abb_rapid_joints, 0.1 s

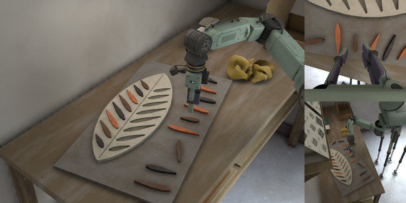R joints 37 98 -75 120 105 -98 -123, 597 165 93, 0 0 -100, 46 -89 0, 40. Torso joints 618. Base. Camera -6 1050 917, 53 -59 -61, -74 -67 1
MoveAbsJ [37.0,98.1,-75.2,119.6,104.5,-98.4,-122.8], vmax, fine, tool0;
g_MoveTo 40.4;
Set_torso [618.2];
Set_base [0.0,0.0,0.0];

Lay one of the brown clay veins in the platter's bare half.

MoveAbsJ [37.2,97.4,-75.9,119.8,103.6,-98.1,-123.2], vmax, fine, tool0;
g_MoveTo 32.3;
Set_base [0.0,-0.1,0.0];
